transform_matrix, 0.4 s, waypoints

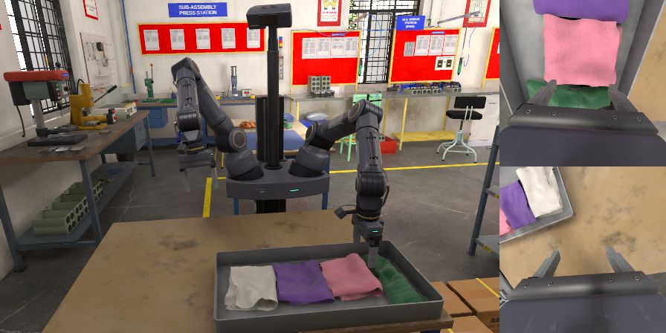R 418 -315 257, 14 11 -98, -22 -96 -14, 90. L 625 178 95, 0 0 -100, -100 0 0, 100. Base. Camera 1446 -225 665, -95 7 -32, 8 100 -3
right matrix: 0.964 -0.224 0.145 0.418 -0.241 -0.964 0.113 -0.315 0.114 -0.144 -0.983 0.257; gripper: 0.090
left matrix: -0.001 -1.000 -0.002 0.625 -1.000 0.001 -0.003 0.178 0.003 0.002 -1.000 0.095; gripper: 0.100
base: 0.000 0.000 0.000

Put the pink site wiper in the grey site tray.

left matrix: 0.000 -1.000 0.003 0.631 -1.000 0.000 -0.004 0.176 0.004 -0.003 -1.000 0.055
